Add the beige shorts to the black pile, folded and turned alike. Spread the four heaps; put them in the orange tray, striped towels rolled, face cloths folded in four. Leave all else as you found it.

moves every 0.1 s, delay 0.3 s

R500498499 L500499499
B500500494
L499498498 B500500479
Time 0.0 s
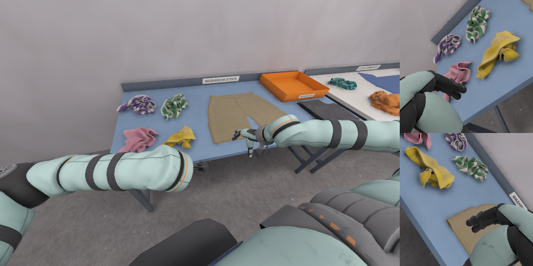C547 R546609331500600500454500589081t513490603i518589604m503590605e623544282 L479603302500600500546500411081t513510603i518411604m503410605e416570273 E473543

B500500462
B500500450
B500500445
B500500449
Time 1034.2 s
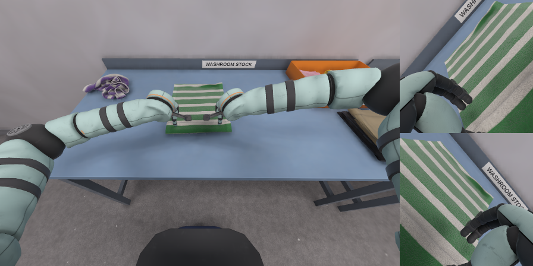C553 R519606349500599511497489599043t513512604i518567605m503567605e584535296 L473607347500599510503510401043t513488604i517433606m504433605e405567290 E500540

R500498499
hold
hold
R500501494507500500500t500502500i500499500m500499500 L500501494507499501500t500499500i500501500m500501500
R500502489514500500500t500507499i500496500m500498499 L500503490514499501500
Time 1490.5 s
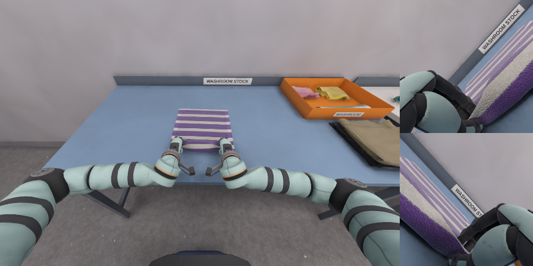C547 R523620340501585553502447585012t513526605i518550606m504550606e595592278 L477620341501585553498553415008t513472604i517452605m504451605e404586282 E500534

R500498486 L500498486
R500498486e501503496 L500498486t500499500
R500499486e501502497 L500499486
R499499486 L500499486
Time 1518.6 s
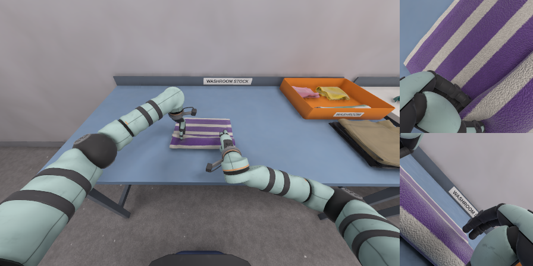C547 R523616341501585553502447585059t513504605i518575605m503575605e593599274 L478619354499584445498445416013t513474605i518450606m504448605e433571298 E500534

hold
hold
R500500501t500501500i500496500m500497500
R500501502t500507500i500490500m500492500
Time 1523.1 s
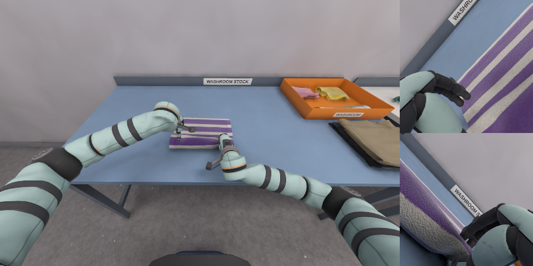C547 R523620345501585553502447585017t513524605i518553605m503553606e593598275 L477608351500600508498508400058t513496605i518426605m503425605e411576290 E500534

L500502491513500500500
L500503491513500500500
L500508491515500499500e494513490
L500512491516500499500e495515489
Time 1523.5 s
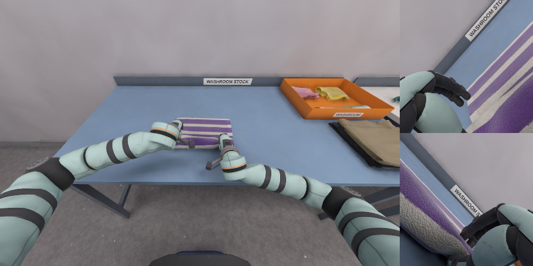C547 R523620345501585553502447585017t513524605i518553605m503553606e593598275 L477607346500596529498529404058t513496605i518426605m503425605e406581286 E500534

L500509493511500500500
R500499500 L500503497
hold
hold
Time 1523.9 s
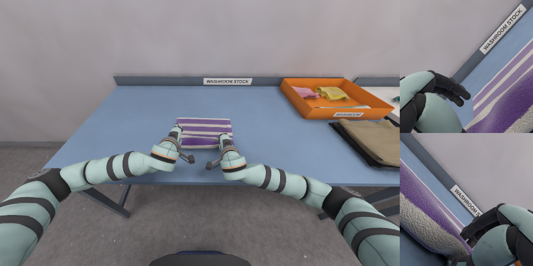C547 R523620345501585553502447585017t513524605i518553605m503553606e593598275 L477611343501587550498550413058t513496605i518426605m503425605e404587281 E500534

L500503500
L500508501
L500509501
L500509500
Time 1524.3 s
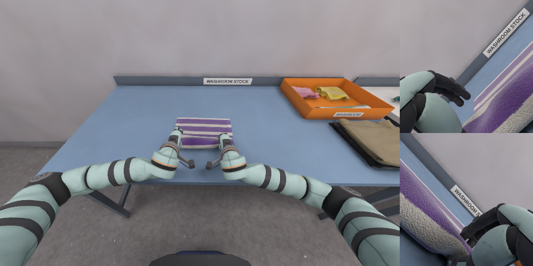C547 R523620346501585553502447585017t513524605i518553605m503553606e593598275 L477612343501585553498553415058t513496605i518426605m503425605e404589281 E500534

L500510500
L500509500
L500504500
hold
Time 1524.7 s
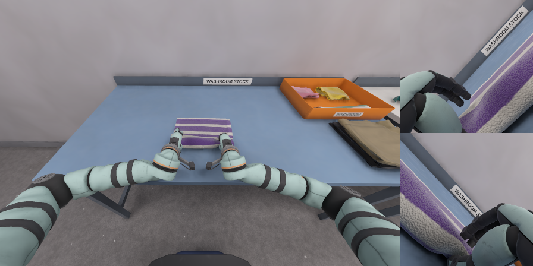C547 R523620346501585553502447585017t513524605i518553605m503553606e593598275 L477616343501585553498553415058t513496605i518426605m503425605e404590280 E500534

hold
L500500501t500495500i500505500m500506500
L500501502t500489500i500511500m500511500
L500501503t500488500i500512500m500512500
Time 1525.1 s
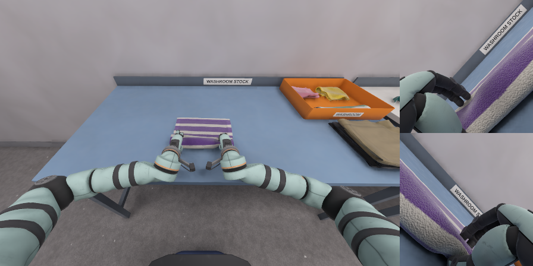C547 R523620346501585553502447585017t513524605i518553605m503553606e593598276 L478618344501585553498553415057t512495605i518426605m503425605e405591280 E500534

L500499502t500489500i500512500m500512500
L500499501t500490500i500511500m500511500
L500499501t500497500i500506500m500505500e500496503
L500499502t500497500i500505500m500504500
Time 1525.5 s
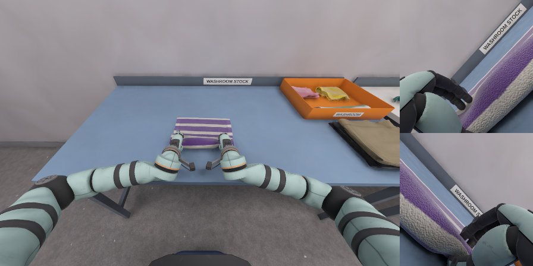C547 R523620346501585553502447585017t513524605i518553605m503553606e593598275 L478619345501585553498553415041t513487605i518434606m503434605e405591280 E500534

L500499503t500495499i500505499m500503499
L500500502t502481494i499513496m501507498
L500500501t503470488i499520492m501511496
L500499502t502477491i499515494m500508497
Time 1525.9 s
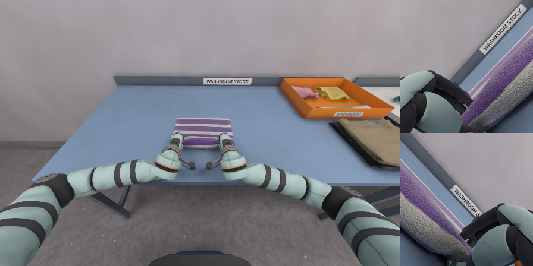C547 R523620346501585553502447585017t513524605i518553605m503553606e593598275 L478619346501585553498553415025t513481605i518443606m503443605e405590280 E500534

L500499502t501488496i500509497m500505499
L500500502t500494499i500507499m500503500
Lt500497499i500505499m500502500
Lt499498500i500504499m500502500
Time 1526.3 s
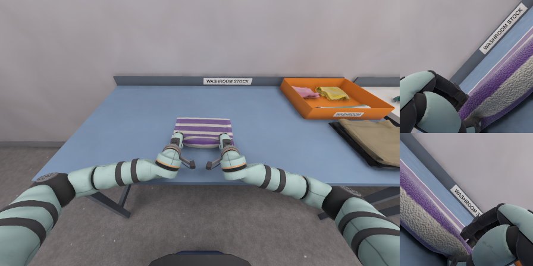C547 R523620346501585553502447585017t513524605i518553605m503553606e593598275 L478619347501585553498553415007t514469602i518450604m504449604e405590281 E500534

Lt499499500i500503499
Lt499499500i500502500m500501500
Lt499500500
Lt499500500i500501500
Lt499501500
hold
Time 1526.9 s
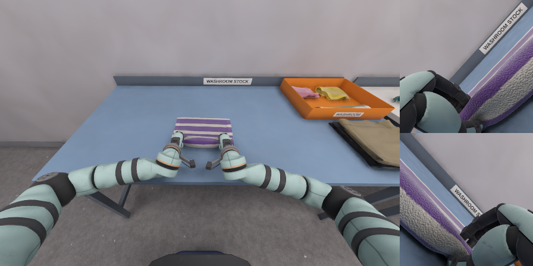C547 R523620346501585553502447585017t513524605i518553605m503553606e593598276 L478620348501585553498553415011t514473604i518450605m503449605e405590281 E500534

Lt499500500
hold
R500499498 Lt499500500 B501500500
R499499496 L499500497 B503500500
R499499494t500502499 L499500494 B506499500
R499500492 L499499492 B508499500
R500500490 L500499490 B510499500
R499499488 L499500488i499500500 B511499501
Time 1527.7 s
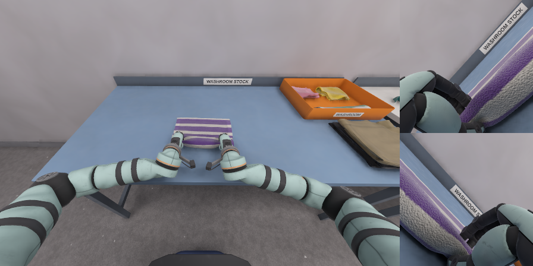C547 R523620345501585553502447585017t513524605i518553605m503553606e593598276 L477620347501585553498553415013t513475604i518450605m503449605e405590281 E500534

R499499487e501502497 L499500487 B513499501
R499499485 L499499486 B514498500
R499500485 L499499485e496501496 B514498500
R499500485 L499499484i501500500 B515499500
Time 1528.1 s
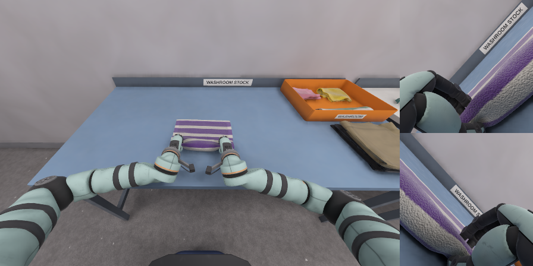C547 R523620341501585553502447585017t513524604i518553605m503553606e593600273 L477620343501585553498553415014t513475604i518450605m503449605e404592279 E500534

R499499484 L499499484 B515499500
R498499485 L498500485 B515498501
R499499486 L499499485 B514498501
R500500487 L500499487 B513499500
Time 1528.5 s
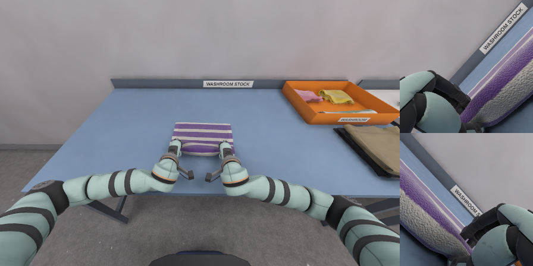C547 R522620334501585553502447585017t513524604i518553605m503553606e593602271 L477620337501585553498553415014t513475604i517449605m503449605e402593277 E500534

R499499488e499503497 L499499488 B512499500
R498499489e499502498 L499499489 B510499500
R499499491 L499500492 B508499500
R500499494 L500499493 B506499501
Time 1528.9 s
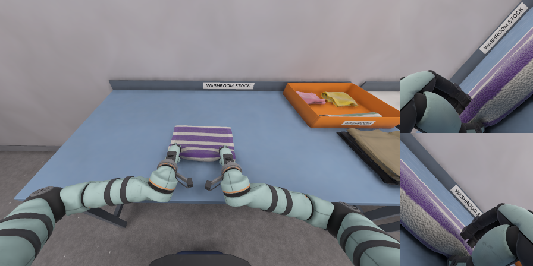C547 R522620328501585553502447585017t513524604i518553605m503553606e593605267 L476620330501585553498553415014t513475604i518449605m503449605e401596273 E500534

R500499496 L500499496 B504500501
L500499498
hold
hold
